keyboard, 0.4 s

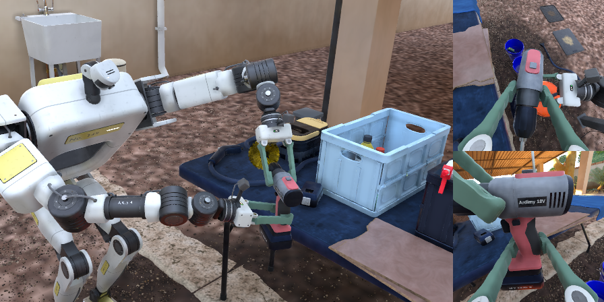R 195 721 1196, 94 20 29, 30 -1 -95, 43. L 183 626 1227, 16 79 -59, -96 0 -26, 53. Camera 849, 2 40 91, 100 -4 0

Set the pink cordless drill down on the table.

R> f2 k1 z39 L> x10
